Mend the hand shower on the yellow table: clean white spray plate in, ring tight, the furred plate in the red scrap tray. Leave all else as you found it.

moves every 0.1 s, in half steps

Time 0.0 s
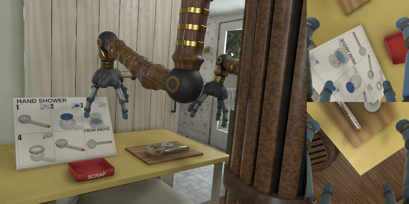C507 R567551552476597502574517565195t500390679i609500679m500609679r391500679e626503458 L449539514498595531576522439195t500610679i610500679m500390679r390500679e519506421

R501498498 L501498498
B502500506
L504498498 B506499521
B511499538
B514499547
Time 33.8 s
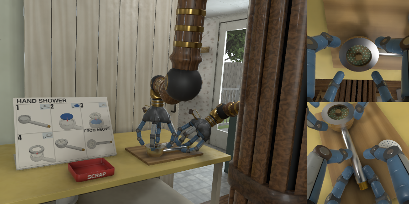C507 R537590551425564486532554578038t500470679i530500679m501528678r470501679e624504470 L504583530500600500520500598104t500561679i562500679m500438679r438500679e519505427

L500500503500542500500
Rr507501497 L500502503500572500500
Rm495500500 L500504503500586500500
Rr507501497 L500504503500590500500
Rm494500500 L500504503500592500500
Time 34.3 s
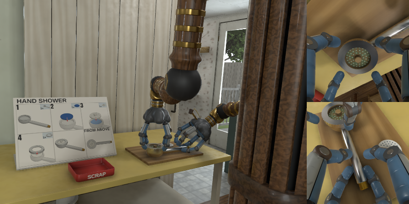C507 R537590551425564486532554578039t500470679i530500679m501529678r471501678e624504470 L504584531500600499581500559104t500561679i562500679m500438679r438500679e518505428

L500504500500592500500
Rr506501498 L499504498500592500500
Rm494500501 L499504498500592500500
Rr506501498 L500502497500592500500
Rm494500500 L502502499500590500500
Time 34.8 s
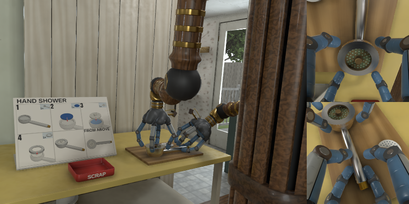C507 R537590551425564486532554578039t500470679i530500679m500530680r471500678e624504470 L504585531500600500596500473104t500561679i562500679m500438679r438500679e518505428

Rr506501498 L502502499500574500500
Rm494500499 L502500499500540500500
hold
Rr505501498
hold
Lt500496500i495500500m500505500r505500500
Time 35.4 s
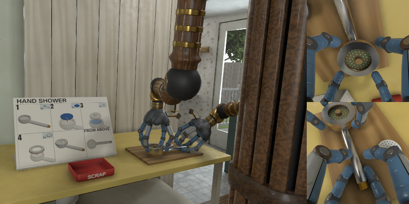C507 R537590551425564486532554578040t500470679i530500679m500530679r471500678e624504471 L504586531500600500586500449103t500561679i562500679m500438679r438500679e518505428

Rr504501499 Lt500490500i490500500m500510500r510500500
L502498499500498500500t500488500i488500500m500512500r512500500
L502498499500496500500t500499500i498500500m500502500r503500500
Rm494499499 L500498497500492500500t500496498i494500498m500506498r506500498
Rr504501499 L500498497500482500500t500492497i487500496m500513496r513501496
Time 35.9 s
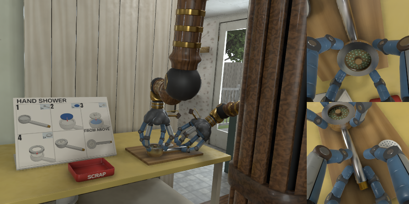C507 R537590551425564486532554578040t500470679i530500679m500530679r471500679e624504471 L504586531500600499588500453088t500554678i554501679m501446679r446499679e518505428

Rm494498499 L502500499500462500500t500487497i482500495m499518495r518501495
Rr503501499 L500498500503432500500t500488497i483498495
L499496498503412500500i485494496m495515496r517506495
Rm494497499 L500498500500404500500i486493496m494513496r517509495
Rr502501499 L500500500500402500500i487492497m492512497r517512495
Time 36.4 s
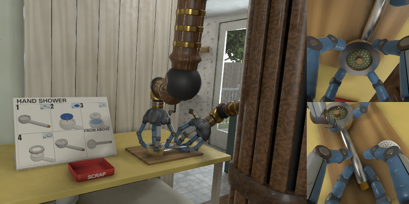C507 R537589551424564486531554578042t500470679i530500679m500532680r472500679e624504471 L504585531500600500597501522084t500554678i549501677m504451677r446494678e518505428

Rm494495498 L499502498500402500500i488492497m492511497r517514495
L502504499500402500500i491498498r519514495
Rr501501499 L499506498500404500500t500492498i492501498m499510498r514500497
Rm493494497 L500512497503408500500t500496500
Rr500500499 L502512499501412502500t500498501i494500499m499508499r512503498
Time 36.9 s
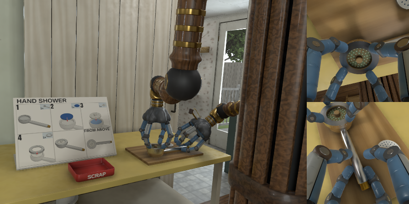C507 R537589551424564486532554578042t500470679i530500679m500532679r472500678e624504471 L504583531500600500545500589071t500545676i545503676m505454677r450491677e518505428

Rm493493497 L500512500501424502500t500497500i493497498m497509498r513508498
L500510500501454502500t500496499i491496498m494511497r515509497
Rr500501500 L501508502t500496499i490497497m493513496r516511496
Rm493493497r500501501
Rm493492497
hold
Rm494492497
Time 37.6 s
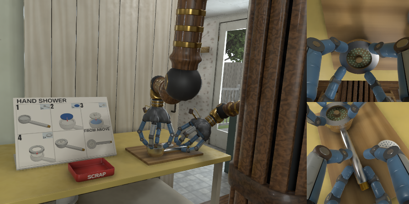C507 R537589551424564486532554578041t500470679i530500679m500531679r471500679e624504471 L504583531500600500521500598070t500544676i544503677m507454677r451487677e518505428

Rr500501500 L502500499500500500500
Rm494491497
L501500502
hold
L502498499500500500500
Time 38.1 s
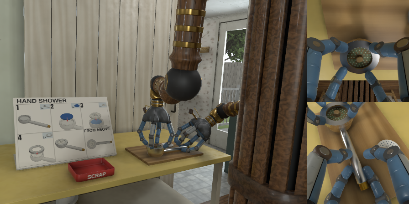C507 R537589551424564486532554578040t500470679i530500679m499530679r470499679e624504471 L504583530500600499522501598070t500545677i544503677m505455677r451489677e519505428

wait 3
Rm495493496r501503500 L502498499500500500500
hold
Rm496493496
Rm496494497
hold
Lt500495499i492497498m497507498r514504497
Rr501503500 Lt500502500i502497500m497498500r504504499
Rr501504500 Lt500511501i513497502m497487502r493504501
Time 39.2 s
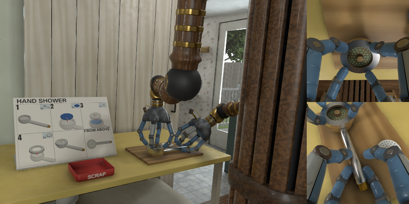C507 R537589551425564486532554578039t500470679i530500679m499529678r470499679e624504471 L504583530500600499523501597071t500547677i544501677m502457676r451490677e519505427

Lt500514501i517498502m497483502r488504501
Rm497495498 Lt500515502i515499502r487508502
Lt500506501r492507501
Rr502504499 Li503500500r497505500
hold
